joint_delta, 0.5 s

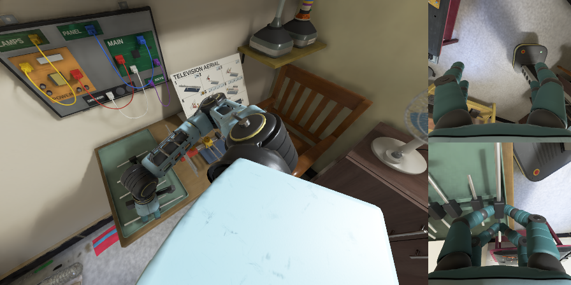R joints 52 50 -84 127 51 -75 -64, 349 -101 836, 13 16 -98, -79 62 0, 9, tips 18 -13 129, 19 12 131, -19 4 131, -19 -5 131. L joints -67 77 94 122 100 -115 111, 304 440 1111, 0 0 -100, 0 -100 0, 112, tips 19 66 131, 19 -66 131, -19 -66 131, -19 66 131. Torso joints 723. Base. Head -66 52. Camera 83 -67 1416, 25 -56 -79, -91 -41 0

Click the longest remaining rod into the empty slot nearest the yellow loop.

R621617637625726377565491t500526484i500460468m500459463r500541464 L500499500501500500500500 B500500500
